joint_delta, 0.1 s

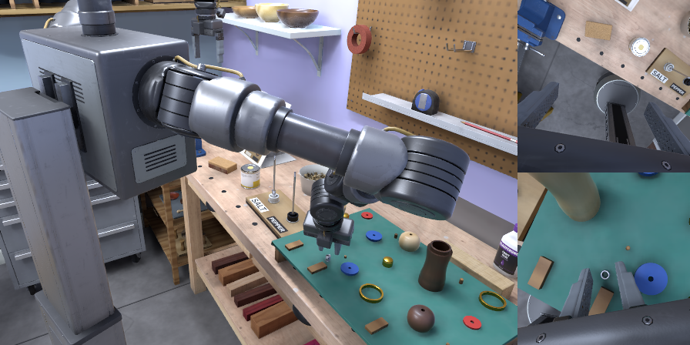R joints 68 72 -109 128 -32 -38 -77, 389 -359 103, 40 15 -91, 35 -94 0, 30. L joints 135 26 -130 89 -74 40 144, 554 290 468, 0 0 -100, 0 -100 0, 110. Torso joints 924. Base. Camera -319 -783 725, 65 61 -45, 69 -72 1

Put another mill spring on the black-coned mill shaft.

R468490497477545496465500 L500500500500500500500500 B500500500
